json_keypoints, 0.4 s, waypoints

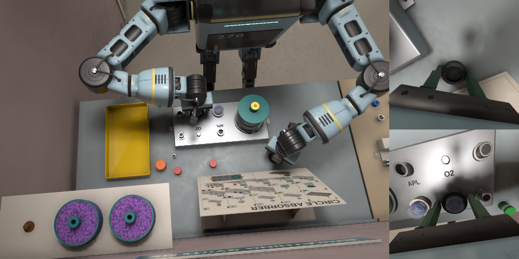R 320 -190 67, 0 0 -100, 4 -100 0, 65. L 510 102 14, 0 1 -100, 64 77 1, 54. Base. Camera 736 -205 1133, -31 0 -95, 7 100 -2
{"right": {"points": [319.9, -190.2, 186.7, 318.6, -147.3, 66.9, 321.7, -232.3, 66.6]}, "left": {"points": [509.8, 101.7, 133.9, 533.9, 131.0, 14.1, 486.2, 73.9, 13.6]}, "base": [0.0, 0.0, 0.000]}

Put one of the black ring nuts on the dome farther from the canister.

{"right": {"points": [319.5, -189.6, 186.7, 286.3, -164.0, 66.5, 354.0, -215.5, 67.0]}, "left": {"points": [509.8, 102.0, 134.1, 531.8, 128.5, 14.3, 488.4, 76.5, 13.9]}, "base": [-0.2, 0.0, 0.000]}
